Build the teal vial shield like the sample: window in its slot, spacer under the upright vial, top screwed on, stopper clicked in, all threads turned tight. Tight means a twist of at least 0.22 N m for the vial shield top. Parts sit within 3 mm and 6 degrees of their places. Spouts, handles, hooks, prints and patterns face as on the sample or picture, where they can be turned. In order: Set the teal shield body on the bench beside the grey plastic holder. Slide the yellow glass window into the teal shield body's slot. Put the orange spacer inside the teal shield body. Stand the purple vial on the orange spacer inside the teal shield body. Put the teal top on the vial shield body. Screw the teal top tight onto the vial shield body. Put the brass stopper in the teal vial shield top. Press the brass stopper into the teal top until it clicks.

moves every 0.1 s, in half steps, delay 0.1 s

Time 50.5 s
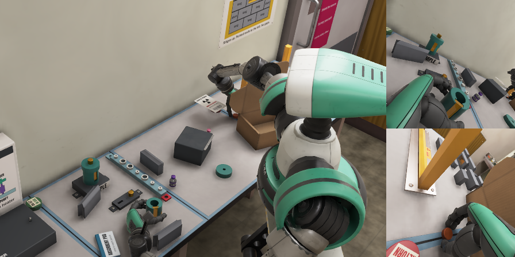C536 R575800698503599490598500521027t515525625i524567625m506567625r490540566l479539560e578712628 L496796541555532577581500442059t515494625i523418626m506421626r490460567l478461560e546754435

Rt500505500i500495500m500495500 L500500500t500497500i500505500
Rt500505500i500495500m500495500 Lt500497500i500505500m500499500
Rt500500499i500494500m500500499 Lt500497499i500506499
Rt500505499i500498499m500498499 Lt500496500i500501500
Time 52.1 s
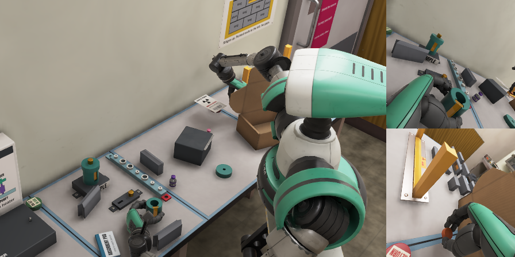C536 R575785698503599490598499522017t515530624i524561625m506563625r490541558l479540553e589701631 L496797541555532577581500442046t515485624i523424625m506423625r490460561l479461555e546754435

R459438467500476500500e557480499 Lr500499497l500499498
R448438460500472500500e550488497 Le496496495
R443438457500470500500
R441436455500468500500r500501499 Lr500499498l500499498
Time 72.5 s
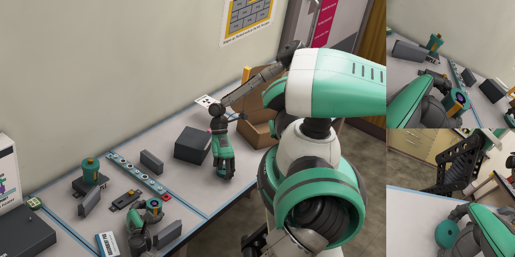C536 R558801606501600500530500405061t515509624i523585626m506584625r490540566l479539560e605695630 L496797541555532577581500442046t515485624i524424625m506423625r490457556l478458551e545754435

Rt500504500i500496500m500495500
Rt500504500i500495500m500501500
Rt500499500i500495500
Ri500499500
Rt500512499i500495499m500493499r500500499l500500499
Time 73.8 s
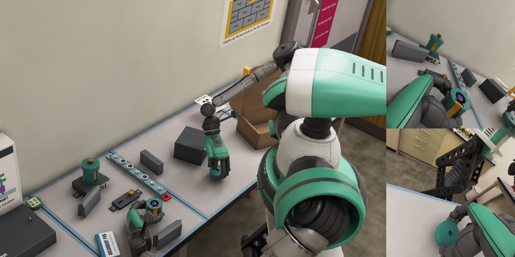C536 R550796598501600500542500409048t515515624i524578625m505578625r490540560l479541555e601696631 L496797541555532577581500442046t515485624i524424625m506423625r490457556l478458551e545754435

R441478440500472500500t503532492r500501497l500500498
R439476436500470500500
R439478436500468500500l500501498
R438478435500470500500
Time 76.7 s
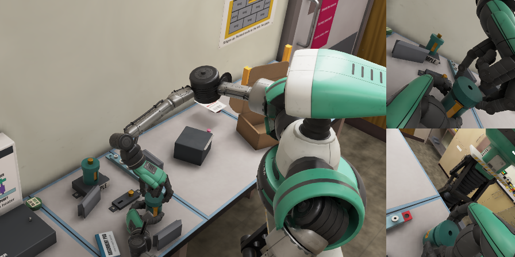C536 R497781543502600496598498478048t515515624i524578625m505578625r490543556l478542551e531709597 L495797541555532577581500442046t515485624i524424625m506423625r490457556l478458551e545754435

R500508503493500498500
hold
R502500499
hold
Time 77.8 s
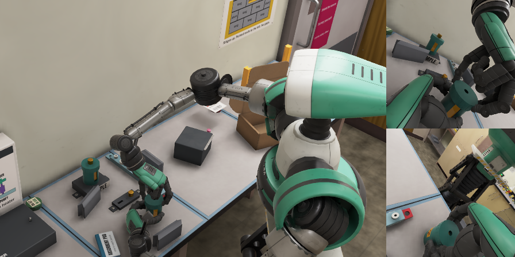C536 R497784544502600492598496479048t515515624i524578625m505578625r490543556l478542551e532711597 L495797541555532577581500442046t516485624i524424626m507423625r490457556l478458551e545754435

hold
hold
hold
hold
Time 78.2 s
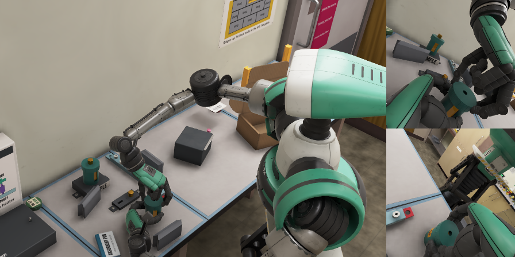C536 R497785544502600492598496480048t516515624i524578625m505579625r490543556l478542551e532711597 L495797541555532577581500442046t516485625i524424626m507423625r490457556l478458551e545754435

R500500500500526500500t503537489i497480496m501480494 Lt501484497i499509498m499509498r500500501l501501501
R499500498500554500500t504543485i497476494m501477492 Lt502470492i498516496m499515495r500501502
R499500498500586500500t504544485e545498556 Lt504456484i497523493m499522492
R499500498500606500500i497475494 Lt505455484i498523494r500499500
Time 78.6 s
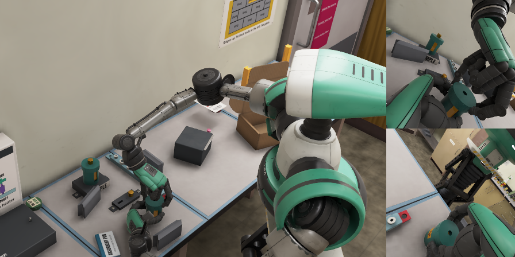C536 R497785544501600492593496463048t516515624i524578625m506579625r490543556l478542551e534712600 L496797541555532577581500442045t515484624i524425626m506423625r490457556l478459551e545754435

R502500499500616500500t502544484e574488576 Lt505455483i498524493m499523492r500499499
R502500499500618500500 Li498524494
R500502497500618500500 Ll500499499
R499502498500614500500
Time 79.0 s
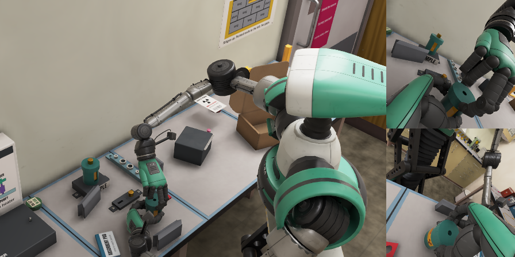C536 R497785544494600496533498406048t517515624i524578625m507578625r490543556l478542551e551709618 L496796541555532577581500442044t515483624i523425625m505424624r490457557l478459551e545754435

R497502497500598503500e552476534
R496502498500580503500
R496502498500570500500
R496502498500568500500e521504509
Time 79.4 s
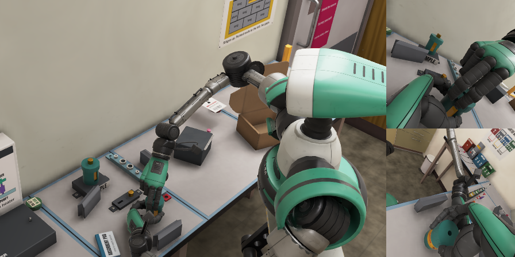C536 R498785544492600500475498403048t517515624i524577625m507578625r490543556l478542551e559706623 L496796541555532577581501442044t515483624i523424626m505423625r490457556l478458551e545754435

R497502497500568500500e524528506
R499502498500568500500e523542502
R497502500500572500500e515548496
R494502500501588502500
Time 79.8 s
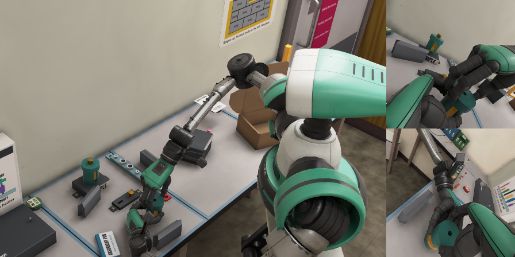C536 R498786544493600504434498425048t516514624i524577625m507578625r490543556l478542551e563710624 L496796541555532577581501442044t515484624i523425626m505424625r490457556l478458551e545754435

R493502501501608502500
R492500499501618502500
R491502502501616502500t502535490i497482496m500483495
R493502501501598502500t500513498i499494499m500494499
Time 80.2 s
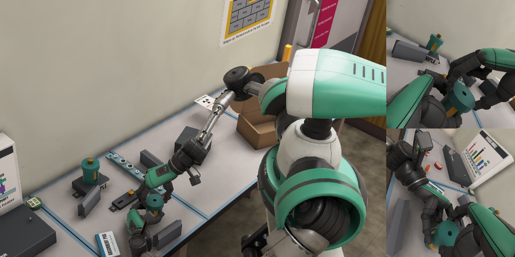C536 R497786543496600508401498485048t516514624i524577625m507578625r490543556l478542551e559721619 L496796541555532577581501442044t515484624i523425626m505424625r490457556l478458551e545754435

R497502503500576500500t501500500i500501500m500501500
R498500504497546500500t501500500i500502500m500502500
R500500506493522498500t501499500i500502500m500502500
R500498506492506499500t500499500i500503500m500502500
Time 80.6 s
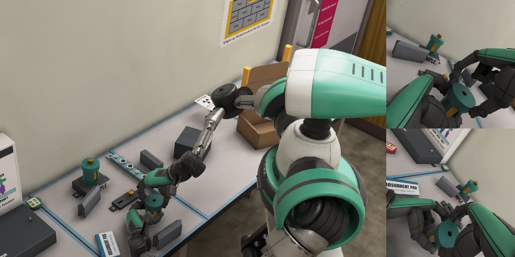C536 R497786543500600508408497538053t515511624i524578625m507579625r490543556l478542551e552730609 L495796541555531577581501442044t515484624i523425626m505424625r490457556l478458551e545754435

R498498504490496501500t500496500i500506500m500505500r500499501l500499501
R498498501494474500500t500492500i500511500m500511500r500499502l501498504
R498498501496446498500t500490500i500510500m500511501r500498506l500499503 Lt504455483m500522493
R500500500499416498500t500494500i500506500m500507500r500499504l501498505
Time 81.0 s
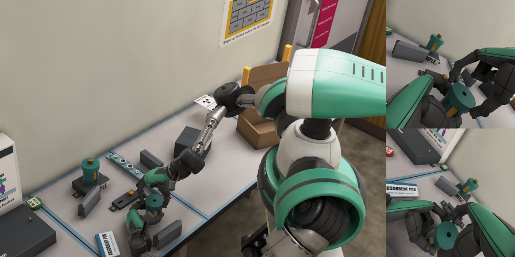C536 R496785544500600503406499535063t516506624i524585625m507585625r490542557l478541552e554729612 L496796541555532577581501442044t515484624i523425626m505424625r490457556l478458551e545754435

R501500502499396498500t500499500m500501500r500499507l500500503
R503500500499392498500t499503500i500501500l500500503
R500500500499396498500r500499504l500500502e522444529
R502500499497404500500r500500502
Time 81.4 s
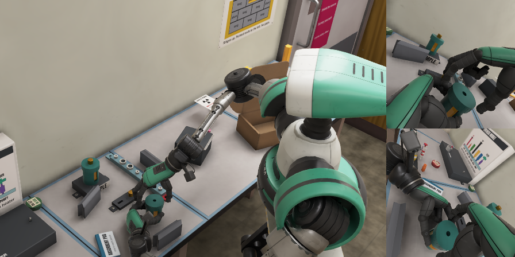C536 R497786544501600503404502471074t515501624i524590625m507590625r490541564l478540557e563719621 L496796541555531577582500442044t515484624i523425626m506424625r490457556l478458551e545754435

R498498501497414500500t500501500
R500500500497418500500l501500501
R500498500498418501500
R500498500500416500500
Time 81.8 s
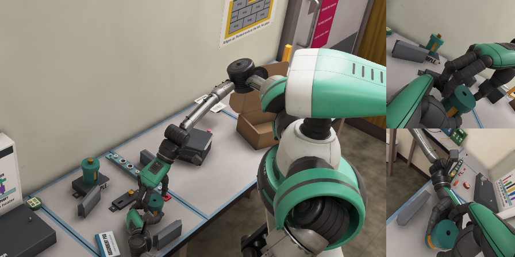C536 R497786544500600502440502420072t515503624i524590625m507590625r490541566l478540558e563712623 L496796541555532577581500442044t515484624i523425626m506424625r490457556l478458551e545754435

R500498500499414498500l500499501
R500498497499404498500
R503500497499392498500e433516454
R502498499500384500500
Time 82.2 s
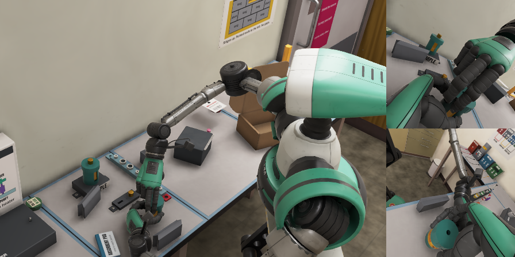C536 R497785544500600501496501400072t515503624i524590625m507590625r490541566l478539559e555715619 L496796541555532577581500442044t515484624i523425626m506424625r490457556l478458551e545754435

R500498500500382500500t500503500i500498500m500498500l501500500
R500498500500382500500t500506500i500495500m500495500
R501500502502384499500e429502424
R501500502502398499500t500505500i500495500m500495500
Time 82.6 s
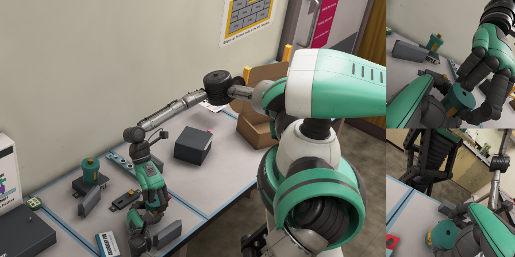C536 R497785543499600499570500428068t515506624i524589625m507588625r490541566l479539560e541718606 L496796541555532577581500442044t515484624i523425626m506424625r490457556l478458551e545754435

R501500502502420499500t500505500i500495500m500495500
R501500502503452500500t500505500i500495500m500495500
Rt500499500i500495500m500495500
Rt500499500i500495500m500495500
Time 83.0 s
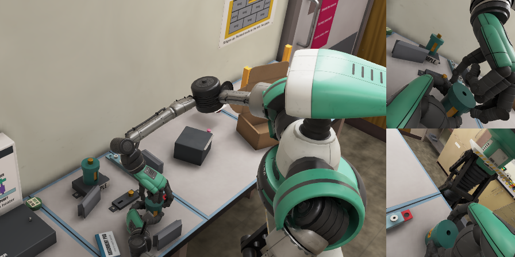C536 R497785543501600499597499477056t515511624i524582625m507582625r490541566l479539560e533717596 L496796541555532577581500442044t515484624i523425626m506424625r490457556l478458551e545754435

Ri500495500m499500500
Rt500506500i500498500m500498500
R498500501500512500500t501524497i499490499m500489498r500500498l500500498
R500500500500534500500t503540490i498481496m500481494r500500497
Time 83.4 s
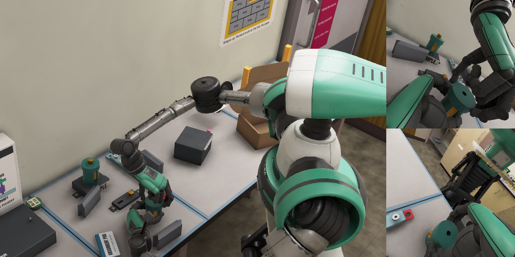C536 R497785543500600500598500478055t515510624i524579626m506580625r490541566l479539560e533717596 L496796541555532577582500442044t515484624i523425626m506424625r490457556l478458551e545754435

R503502500500564500500t504545486i498477495m499478493l501500497e531502540
R503502500500592500500t505546485i498475494m499476492r500500497
R503502500500610500500r500500497l501501497e562494571
R503502500500616500500
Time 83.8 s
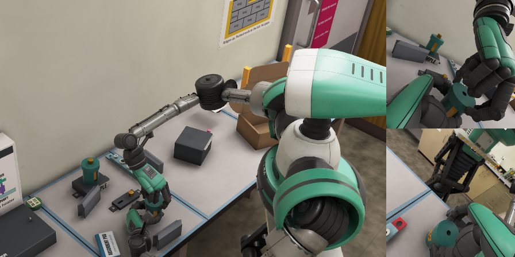C536 R497785543500600500582500442049t514514624i524578625m506578625r490540563l479539557e538717603 L495796541555532577581500442044t515484624i523425626m506424625r490457556l478458551e545754435

R503502500500618500500r500500497l500500498
R503502500498618501500t506546484m500478493l500500498
R503502500498612501500e571476553
R502504499498600501500r500501497l500501498
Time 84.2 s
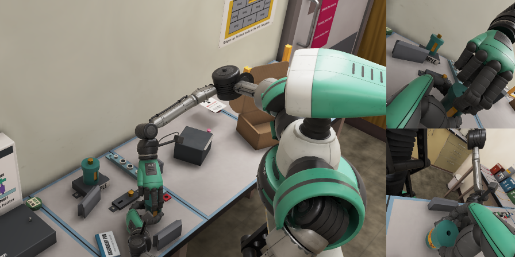C536 R497785543500600502514502401049t514513624i525577625m506578625r490540560l479540554e552715617 L495796541555532577581500442044t515484624i523425626m506424625r490457556l478458551e545754435

R502504499500590500500
R502504499500586500500
R500504497500582500500e530510511
R500504497500582500500t506546484r500501499l500501499e528534502
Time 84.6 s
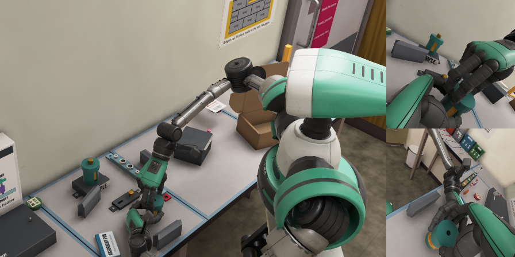C536 R497785544500600502451502413049t514513624i525577625m506577625r490541557l478541552e561712623 L496796541555532577581500442044t515484624i523425626m506424625r490457556l478458551e545754435

R499504496500590500500e523556494
R497504497501602502500e510568481
R496502498500612503500t507547484r499501499
R495502497500618503500t507546486i497478495m499480494 Lt503455483i498525493
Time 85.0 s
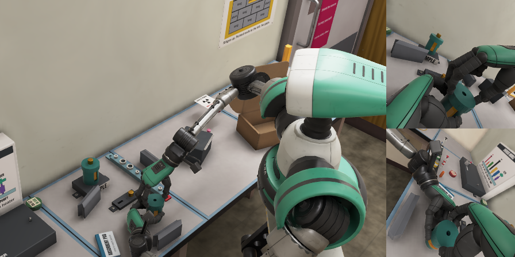C536 R497786544501600502409502458049t514513624i525576625m506577625r490542556l478542551e566720622 L496796541555532577581500442044t515484624i523425626m506424625r490457556l478458551e545754435

R495502497501606502500t503523496i498489498m500490497r500501500
R496502498501586502500t499500500i501500500m501500500r501499500
R497500500501556502500t499499500i501501500m501501500e469536460
R499500498501530502500t500499500i500502500m500502500
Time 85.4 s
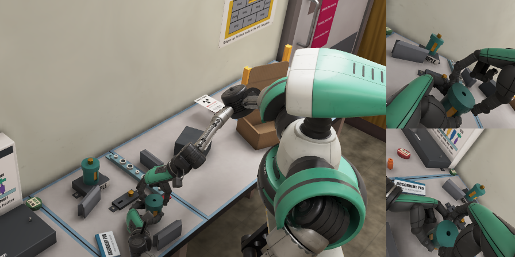C536 R497786544501600501406500533052t514510624i525577625m506578625r490542556l478542551e559735611 L496796541555532577581500442044t515483624i524425626m506424625r490457556l478458551e545754435

Rt501500500i500502500m500502500
Rt501499500i500503500m500503500
R500500500502484499500t502494499i500508500m500509500r500499504l500499501
R499500498502460499500t502490499i499512500m500512500l501498505
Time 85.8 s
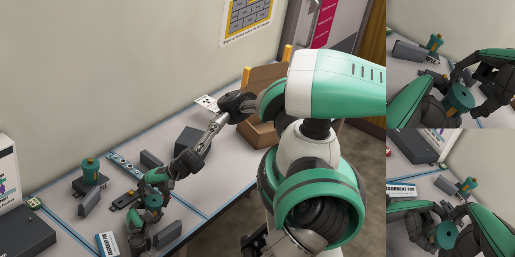C536 R497786544501600502409500540056t514508624i525579625m506580625r491542556l478542551e558736610 L495796541555532577581500442044t515483624i524425626m506424625r490457556l478458551e545754435

R502500499500428500500t501493500i499509500m500509500r499499507l500499504
R502500499499402498500t500498500m500503500l500499503
R504500499499390498500t500502501r500499503l500500502
R502500499499392498500i500502500r500500502e525434539
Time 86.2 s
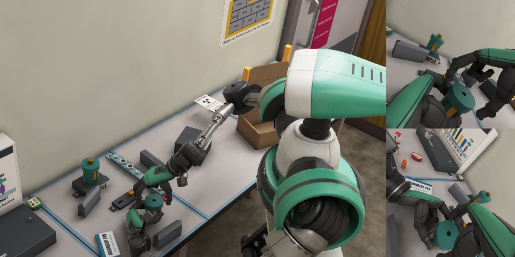C536 R497786544501600503401502487074t515501624i524589625m506591625r490540563l478540555e565725620 L495796541555532577582500442044t515483624i524425626m506424625r490457556l478458551e545754435

R503500497497398500500i500501500r500500502l500500502 L502500499500500500500
R499498498497406500500t500501500
R500498500497410500500r500500502l500500502
R500496500497412500500i500499500
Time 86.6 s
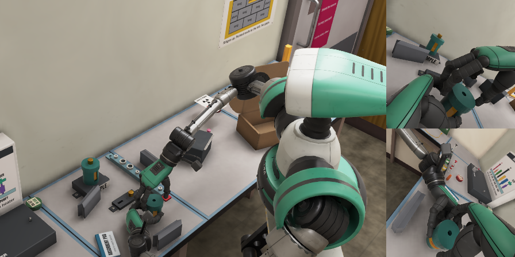C536 R497786544501600503426503432073t515503625i524591625m506590625r490540565l478540557e566718623 L495796541555532577582500442044t515483624i524425626m506424625r490457556l478458551e545753435

R502498499497410500500
R502498499497408500500l501500501
R500496497497398500500
R502496499500388500500e429518453
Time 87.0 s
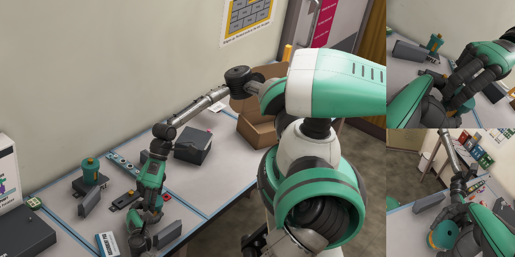C536 R497786544500600502480502402072t515503624i524590625m506590625r490540566l478540559e560718620 L495796541555532577582500442044t515483624i524425626m506424625r490457556l478458551e545753435

R502498499500382500500l500499501
R500500500500382500500t500503500i500497500m500497500
R502498499500382500500t500505500i500495500m500495500
R503498500502384499500m500495500e430498426
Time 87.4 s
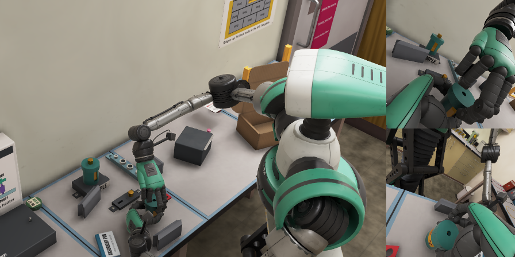C536 R497785543499600500556500417071t515504624i524589625m506589625r490540566l479539560e546722609 L495796541555532577582500442044t515483624i524425626m506424625r490457556l478458551e545754435

R501500502502402499500t500505500i500495500m500495500
R498500501503424500500t500505500i500495500m500495500
R501502502503456500500i500495500m500495500
Rt500504500i500495500m500495500
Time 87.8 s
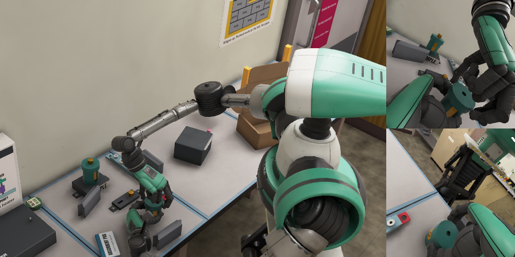C536 R497785543501600499597499475057t515510624i524582625m506582625r490540566l479539560e534722596 L495796541555532577582500442044t515483624i524425626m506424625r490457556l478458551e545754435

Rt499499500i500495500m500495500
Ri500495500m500501500
R500498500i500495500m500501500
Rt500509499m500496499r500500499l500500499
Rt502527496i499488498m500486497r500500497l501501498
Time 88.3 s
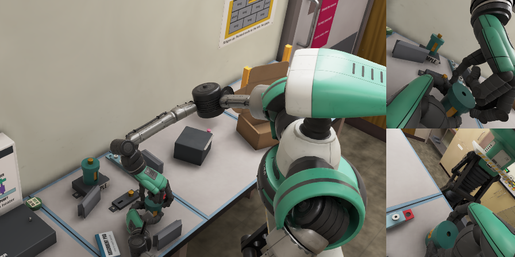C536 R498785543501600500598499478055t515509624i524577626m506581625r490540566l479539560e534722596 L495796541555532577582500442044t515483624i524425626m506424625r490457556l478458551e545754435

R498498501t504542489i498480495m499479494l501500497
R498498501t504545487i497477494m499478493r500500497l501501497
Rt505546485i497475493m499476492r500500497
Rt505545485i497474493r500500497l501500498
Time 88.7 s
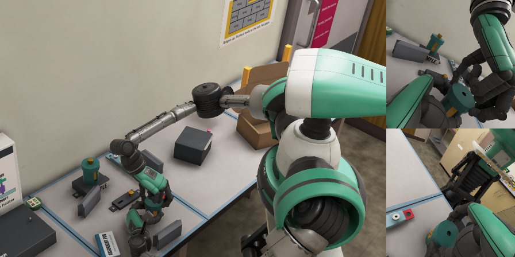C536 R497785543501600500598499478049t514514624i524577625m505578625r490540563l479539557e534722596 L495796541555532577582500442044t515484624i524425626m506424625r490457556l478458551e545754435

Rr500500497l500500498
Rr500500497l500500498
R498498501500512500500
R498500501500536500500m501476492r500501497l500501498
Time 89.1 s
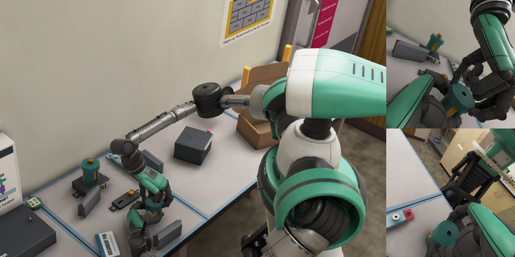C536 R497785543501600500598499478048t514514624i524577626m505578625r490540560l479540554e534722596 L496796541555532577582500442044t515484624i524425626m506424625r490457556l478458551e545754435

R500500500500568500500e529498541
R497500500500596500500
R497500500500612500500r499501499l500501498
R497500500500618500500 Lt505455483m500522493
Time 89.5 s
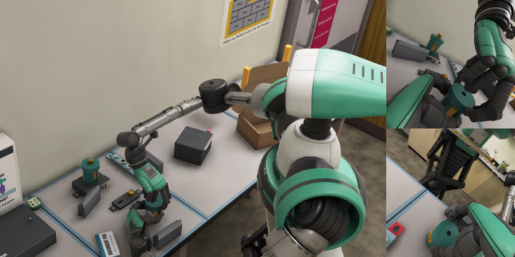C536 R497785543500600500575500433048t514514624i524577626m506578625r490541557l479541552e540722603 L496796541555532577581500442044t515484624i524425626m506424625r490457556l478458551e545754435

R497500500500620500500
R497502500498620501500r500502499e578478565
R497502500498614501500
R499502498500602500500
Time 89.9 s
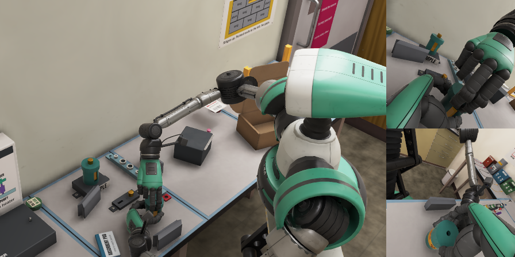C536 R497786544500600501502501400049t515514624i524576625m506578625r490542556l478542551e554720616 L496797541555532577582500442044t515483624i524425626m507424625r490457556l478458551e545754435

R499502498500594500500
R499502498501590502500
R499502498501588502500e532516507
R497502497500590500500e533548496
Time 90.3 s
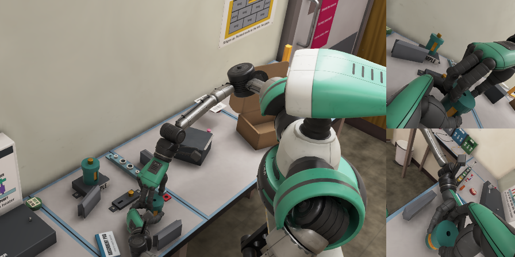C536 R497786544501600502441502420049t515513624i524576625m506577625r490543556l478542551e564716623 L496797541555532577581500442044t515483624i524425626m507424625r490457556l478458551e545754435

R499502498500602500500e529574481
R497502500501614502500
R497500500501620502500
R494500500501614502500t503532493i498484497m500485496
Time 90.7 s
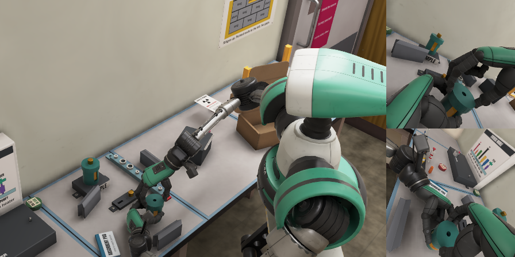C536 R497786544502600501402502479049t514512624i524575625m506577625r490543556l478542551e569728620 L496797541555532577581500442044t515483624i524425626m507424625r490457556l478458551e545754435

R496500498501594502500t501508500i500496500m500497500
R497500500503570500500t501500500i500501500m500501500
R500500500503540500500t501500500i500502500m500502500
R500500500503518500500t501500500i500503500m500502500
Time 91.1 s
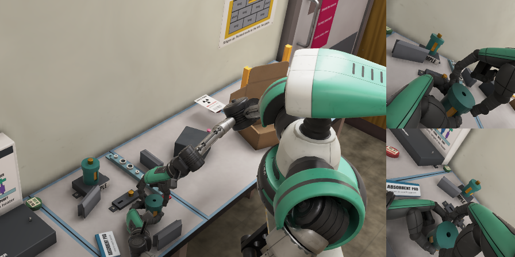C536 R497786544501600501407501537053t513509624i524576626m506578625r490543556l478542551e564741609 L496797541555532577582500442044t515483624i524425626m507424625r490457556l478458551e545754435

Rt501500500i500503500m500503500
R500500500502494499500t502495500i500507500m500506500r500499502l500499501
R500500497502468499500t502492500i500511500m500512500r500498504l501497503
R500500497500440500500t502492500i499511500m500511500r500499503l501498505
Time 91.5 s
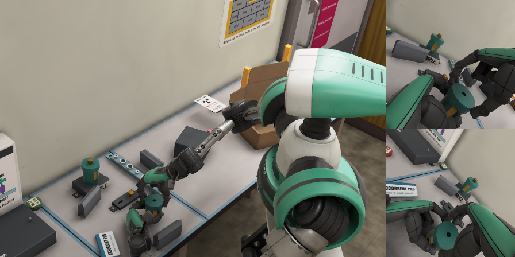C536 R496786544501600502407500537061t514507624i524581626m506583625r490542557l478541551e563743607 L495797541555532577582500442044t515483624i524425626m507424625r490457556l478458551e545754435

R502500499499412498500t501497500m500506500r500499506
R503500500499394498500t500501500m500501500e530420566
R503500500499386498500i501504499r500499505l500501503
R502500499497388500500r500500502l500500503
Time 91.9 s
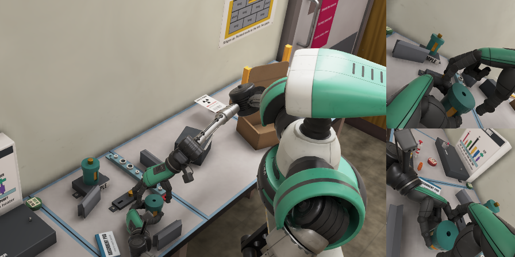C536 R497786544501600503403502476073t515502624i523590626m506590625r490541563l479539556e568732617 L495797541555532578582500442044t515483624i524425626m507424625r490457556l478458551e545754435

R500498497497396500500i501500500m501501500r500500502l500500502e494448521
R499498498497404500500i500499500l500500502
R500498500497408500500l500500501
R502498499497404500500
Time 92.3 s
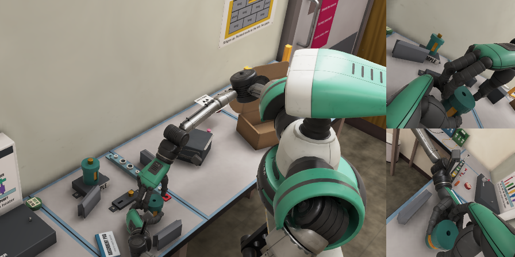C536 R496786544500600503442502418073t515503624i524591625m506591625r490540566l478539559e567722622 L495797541555532577582500442044t515483624i524425626m507424625r490457556l478458551e545754435

R502498499497400500500
R500496497499392498500
R502498499499386498500
R503498497500382500500
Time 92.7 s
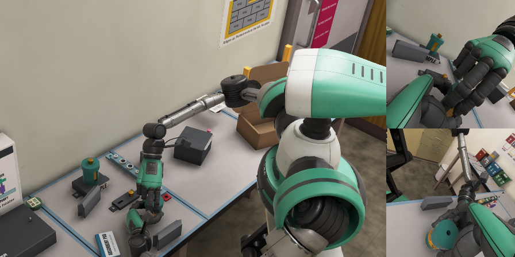C536 R497786544500600501510501401073t515503624i524590625m507591625r490540566l478539559e559724617 L495797541555532577582500442044t515483624i524425626m507424625r490457556l478458551e545754435

R503500500500382500500t500503500i500495500m500497500
R503498500500382500500t500505500i500494500m500495500
R501498502502386499500i500494500m500495500e431494430
R500498500503402500500t500505500i500494500m500495500
